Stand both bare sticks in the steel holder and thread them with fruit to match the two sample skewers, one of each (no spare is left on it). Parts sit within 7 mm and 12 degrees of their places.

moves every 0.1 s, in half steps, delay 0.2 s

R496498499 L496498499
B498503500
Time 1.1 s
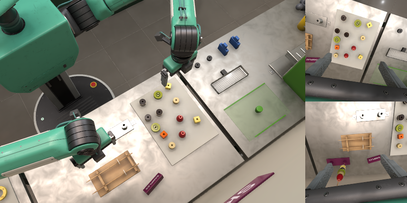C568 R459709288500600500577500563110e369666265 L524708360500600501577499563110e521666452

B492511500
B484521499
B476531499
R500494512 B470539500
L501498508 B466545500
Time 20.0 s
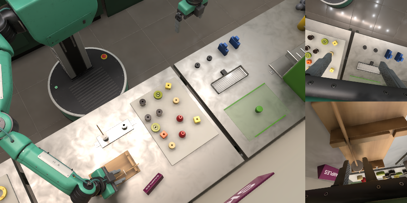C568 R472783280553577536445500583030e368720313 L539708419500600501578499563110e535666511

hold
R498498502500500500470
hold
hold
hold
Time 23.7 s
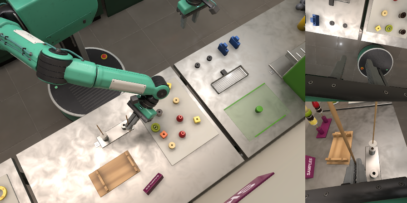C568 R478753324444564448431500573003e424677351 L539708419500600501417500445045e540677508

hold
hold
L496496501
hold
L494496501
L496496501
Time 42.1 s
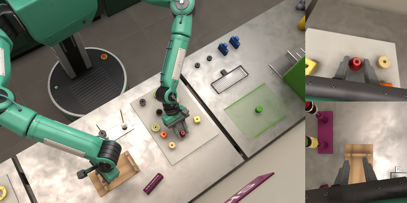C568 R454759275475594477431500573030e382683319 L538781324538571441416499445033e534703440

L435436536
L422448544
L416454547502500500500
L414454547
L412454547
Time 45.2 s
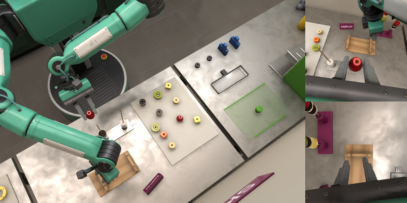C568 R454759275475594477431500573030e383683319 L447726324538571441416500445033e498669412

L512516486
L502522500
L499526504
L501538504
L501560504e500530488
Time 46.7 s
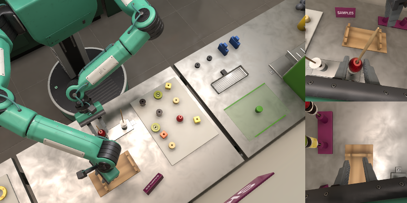C568 R454759275475594477431500573030e383683319 L451761318539571441416500445033e497689405

hold
L500500502500500500512
hold
L500498502
hold
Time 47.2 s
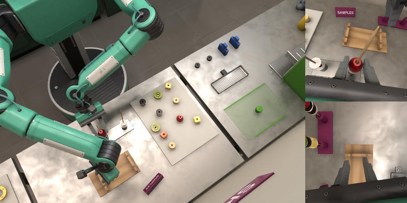C568 R454759275475594477431500573030e383683319 L451761318538571441416500445045e497689405

L494494511
L485490528
L483486546
L488486561500502500500
L514492567500504500497e534480528
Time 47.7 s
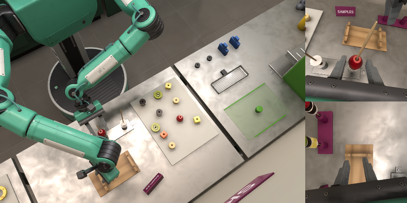C568 R454759275475594477431500573030e383683319 L449760322538571441416500445045e498687406

L548500566500506500500
L577508563500508500497
L592510557500508500500
L595512550500508500497
L599512542500508500500
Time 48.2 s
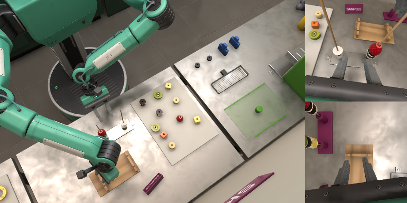C568 R454759275475594477431500573030e383683319 L459760338535571439413500450039e514684419

L600512532502510500500
L603510525500508500500
L604510519500508500500e550502581
L605510515500508500500e541500575
L603508512500506500500
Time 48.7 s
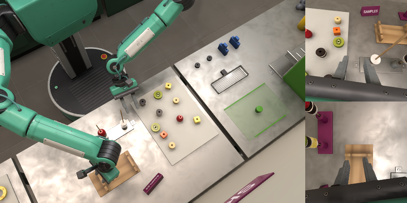C568 R454759275475594477431500573030e382683319 L487764347530571436410499457036e532684443

L605510513500506500500
L605510513500508500500
L607510513500508500500
L603510512500506500500
L603510512498506498500e516520549
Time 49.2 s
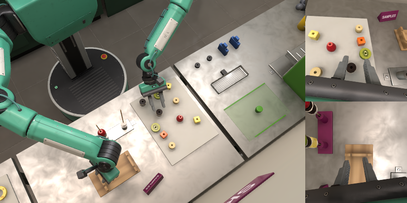C568 R454759275475594477431500573030e383683319 L516767350525571434407500464036e540685462

L603508512498508498500e515526545
L603510514500508500500e513526543
L588506510500506500500e509524530
L564504508e506524513
L536502504e503518505
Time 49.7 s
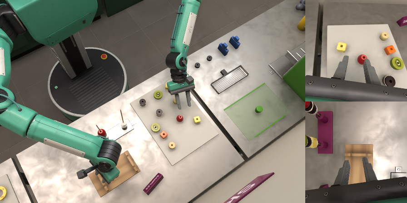C568 R454759275475594477431500573030e382683319 L547771353520571433404500471036e544691474

L514498502
L502498502500502500500
hold
hold
hold
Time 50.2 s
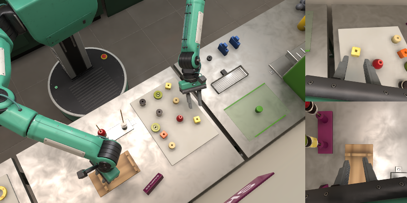C568 R454759275475594477431500573030e382683319 L552771354519571432404500472036e545692476

hold
hold
L494500501
hold
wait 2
L502508490
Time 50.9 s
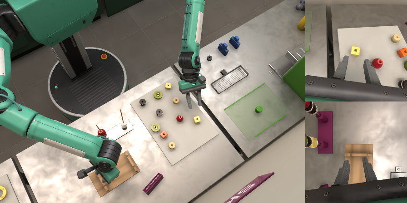C568 R454759275475594477431500573030e382683319 L552772354519571432404500472036e545693476

L505518479
L510534465
L515544456
L513542459
L509532467498500498497
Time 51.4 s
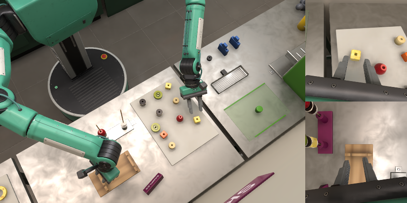C568 R454759275475594477431500573030e383683319 L554779346519571433404499472036e544697467

L505520479498500498496
L502512488
hold
hold
hold
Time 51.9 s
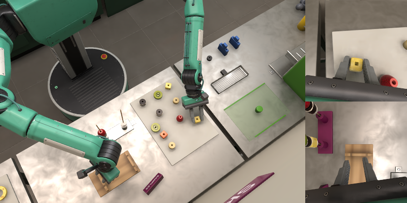C568 R454759275475594477431500573030e382683319 L556785341520571432404500472032e542701460

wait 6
L498498502500500500497
hold
L498498502500500500496
hold
L498498502500500500497
hold
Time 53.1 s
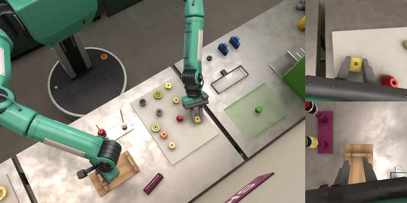C568 R454759275475594477431500573030e382683319 L556785341520571432404500472026e542701460

L498486502
L496468501500500500496
L483450503500498500509
L461436504
L434434506500498500500
L414446507500496500500
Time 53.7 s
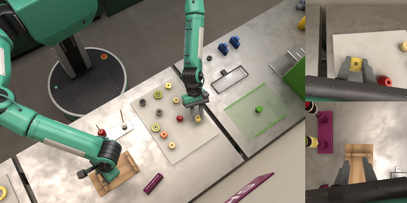C568 R454759275475594477431500573030e382683319 L554778341520571432404500471026e542695463

L404454505500496500500
L402458505502496500500
L400458506500496500500
L400458506500496500500
L400458506500496500500
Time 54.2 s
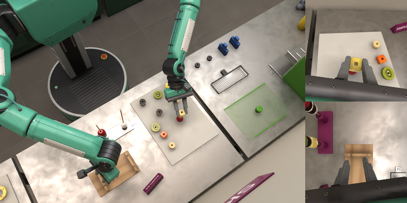C568 R454759275475594477431500573030e383683319 L530763342523571433405500468026e542690463

L400456506500496500500e482470463
L404458507500496500500
L402456507502496500500
L402456507502496500500
L402458507500496500500
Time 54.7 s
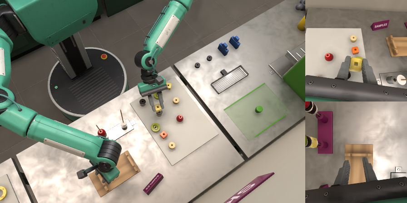C568 R454759275475594477431500573030e383683319 L504752344526571434407500464027e537682453

L402458503500496500500
L401456498500494500500
L402456492500494500500
L403456485500492500500e440466430
L407456473500490500500e431466426
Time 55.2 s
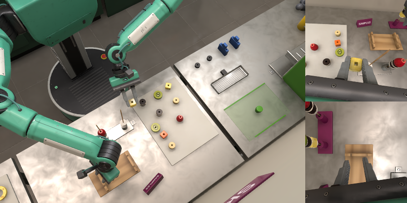C568 R454759275475594477431500573030e383683319 L475739344529571436409500459027e526674438

L413458464500488500500e426474428
L416460456500488500500e422482429
L421462449498488500500e420488433
L435466453498488500500e430490446
L453474464500490500500e443496461
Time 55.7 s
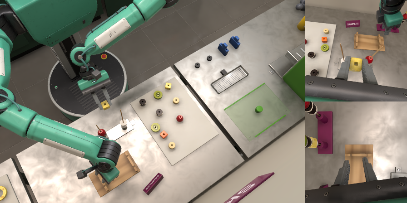C568 R454759275475594477431500573030e383683319 L453730335535571439413501451027e505666419

L475484480e465500476
L491492493498498502500
hold
hold
hold
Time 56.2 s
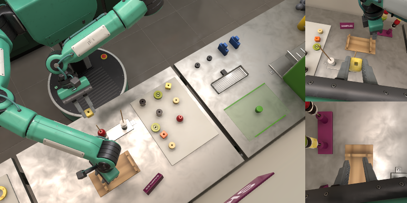C568 R454759275475594477431500573030e383683319 L444725327539571441416500445027e497665413

hold
hold
L503498505
hold
hold
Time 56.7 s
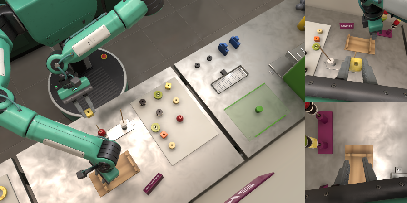C568 R454759275475594477431500573030e383683319 L444725327538571441416500445027e497665413

hold
L510498485
L521500467
L527502456
L527506458
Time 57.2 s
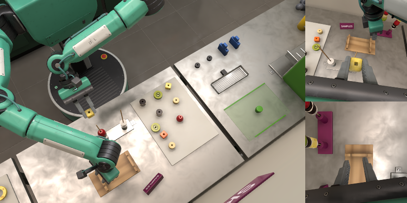C568 R454759275475594477431500573030e383683319 L446725325539571441416500445027e497666413

L518514475
L507520493
L502524502
L499532504
L499554504
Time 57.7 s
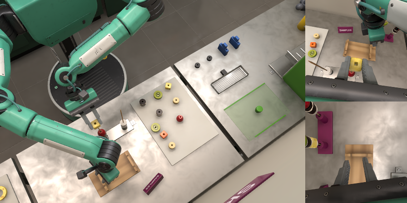C568 R454759275475594477431500573030e383683319 L451730317538571441416500445027e497671411

L501572504e498532486
L501578504e497538483
L499568504
L501550504
L501530504
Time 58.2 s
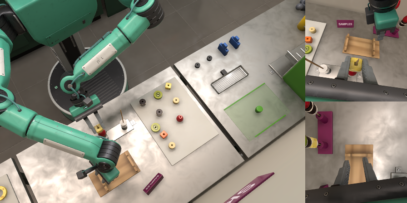C568 R454759275475594477431500573030e383683319 L451747317538571441416500445027e497679407

L499512504
hold
hold
hold
L502498502500500500511
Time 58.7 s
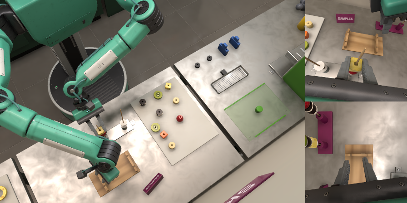C568 R454759275475594477431500573030e383683319 L451752318539571441416500445027e497682406

hold
hold
L500498502
L494494511
L484490526
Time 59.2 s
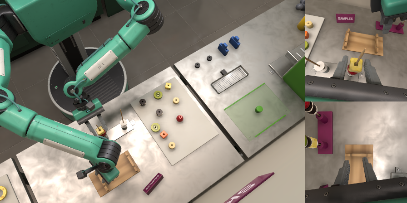C568 R454759275475594477431500573030e383683319 L451753317539571441416500445038e497682406

L481488544
L487492559
L509502568500500500517
L542516567
L567528561e560504544
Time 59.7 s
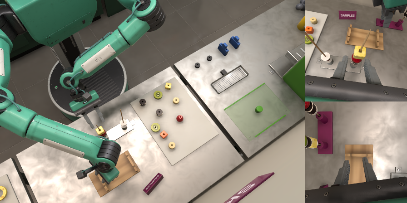C568 R454759275475594477431500573030e383683319 L450752331538571440416499445049e500679409

L583536554e565508551
L588536544
L592536535
L593536525
L597536513
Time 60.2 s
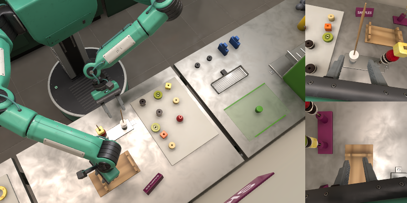C568 R454759275475594477431500573030e382683319 L473762343538571441416499445055e518682423

L596534505
L597532501
L583526499
L561520498
L535510499
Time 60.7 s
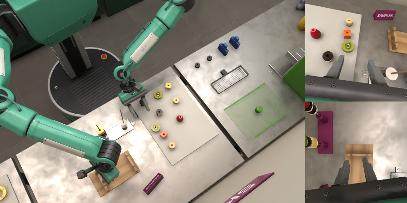C568 R454759275475594477431500573030e382683319 L498771343538571441416500445055e530687437

L512502500
hold
L498498502
hold
hold
L505508493
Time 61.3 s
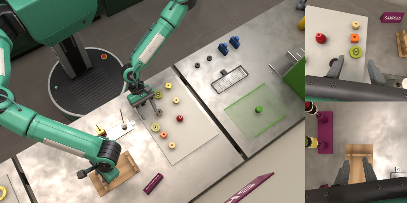C568 R454759275475594477431500573030e382683319 L501772343539571441416500445055e531689439

L511520483
L519536471e490522476
L524544461e486528471
L524542463e488532474
L521532473500500500497e493530483
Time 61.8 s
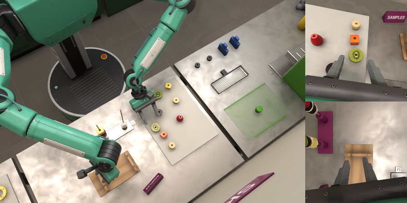C568 R454759275475594477431500573030e383683319 L504779336538571441416500445055e530693435

L511520483
L506512491
L503504496
L500500500500500500496
L500498502
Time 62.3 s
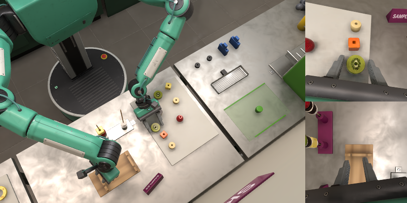C568 R454759275475594477431500573030e382683319 L508785332539571441416500445055e528698432

L500498502500500500497
hold
hold
L498498502500500500497
hold
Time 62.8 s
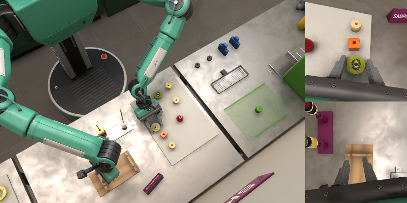C568 R454759275475594477431500573030e382683319 L508785332538571441416500445044e528698432

L500498502500500500497
hold
hold
hold
L498488502
L498470502
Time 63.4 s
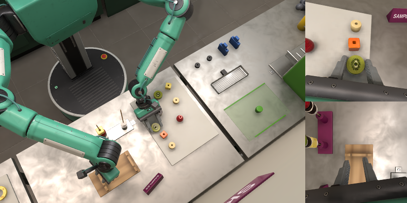C568 R454759275475594477431500573030e382683319 L508785332538571441416500445043e528698432

L490448511
L474432524
L457430540
L441436551
L431444554
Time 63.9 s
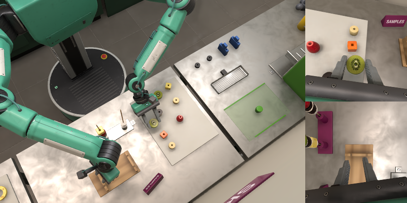C568 R454759275475594477431500573030e382683319 L503772336538571441416500445042e529689436

L427446549
L423444540e478456486
L421440528e471456477
L417436511e463462468
L420438495e455464463
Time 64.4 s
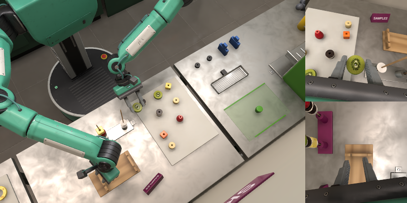C568 R454759275475594477431500573030e383683319 L481755348539571441416500445042e525677435

L420438479
L424438468
L426440458
L429440452
L431444451
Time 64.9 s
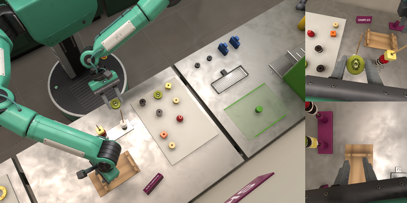C568 R454759275475594477431500573030e383683319 L462740341539571441416500445042e511667424

L433442453498500500500
L442450460
L458464471
L476478484
L490488496
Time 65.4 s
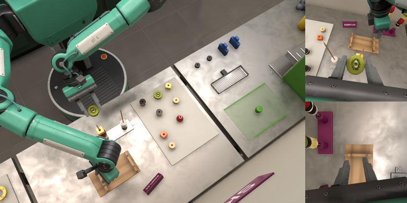C568 R454759275475594477431500573030e383683319 L445726329539571441417500445042e497663414

hold
hold
hold
L510500487e500502498
L521500471
L529500458
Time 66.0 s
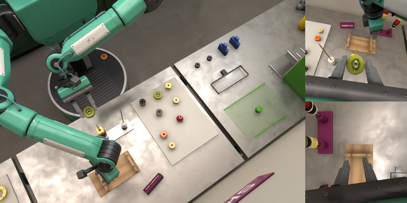C568 R454759275475594477431500573030e383683319 L444726328539571441416500445042e495663414

L530504454
L521510467
L510516487
L502518498
L500522502
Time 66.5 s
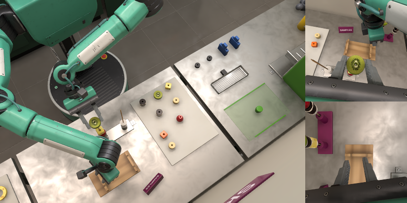C568 R454759275475594477431500573030e383683319 L451728317539571441417500445042e496667412

L499540504
L501556504
L501562504e500528488
L499558506
L499540504
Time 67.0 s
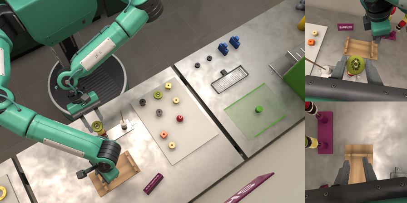C568 R454759275475594477431500573030e383683319 L451741317539571441416500445042e496673409

L501524504
L501510504
hold
L500498502
hold
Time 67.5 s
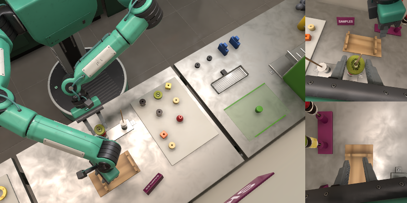C568 R454759275475594477431500573030e383683319 L451747318539571441417500445042e496676408

L500498502500500500513
hold
hold
hold
L499496506
